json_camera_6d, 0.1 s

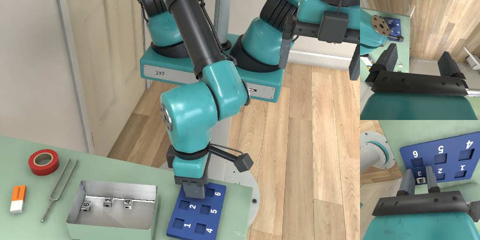R 34 131 756, 12 78 61, -24 62 -75, 28. L 213 -89 576, -2 76 65, 96 20 -21, 94. Camera 612, 2 -76 -65
{"right": {"position": [0.034, 0.131, 0.756], "rotation": [0.962, 0.061, -0.265, -0.244, 0.620, -0.745], "gripper": 0.028}, "left": {"position": [0.213, -0.089, 0.576], "rotation": [0.287, -0.615, 0.735, 0.958, 0.198, -0.208], "gripper": 0.094}}

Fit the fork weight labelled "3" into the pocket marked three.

{"right": {"position": [0.034, 0.131, 0.756], "rotation": [0.962, 0.061, -0.265, -0.245, 0.620, -0.746], "gripper": 0.034}, "left": {"position": [0.214, -0.089, 0.576], "rotation": [0.287, -0.615, 0.735, 0.958, 0.198, -0.208], "gripper": 0.094}}
